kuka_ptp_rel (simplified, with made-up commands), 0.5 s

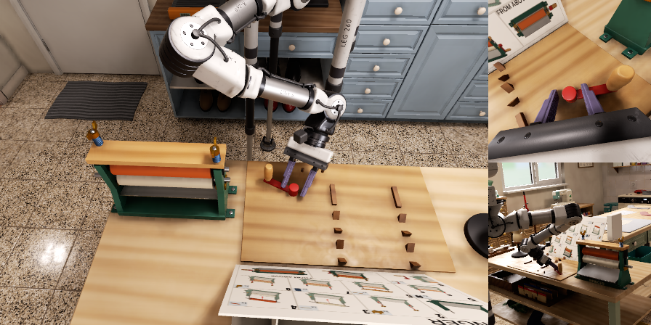R joints 20 94 -128 139 30 -95 138, 598 157 31, 70 -9 -70, -14 -99 -1, 44. Torso joints 662. Base. Camera 1031 214 707, -55 -25 -80, -38 92 -2

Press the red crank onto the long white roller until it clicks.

PTP_REL {A1 -0.05, A2 -0.02, A3 -0.01, A4 0.00, A5 0.00, A6 -0.10, A7 0.03}
GRIP(0.0)
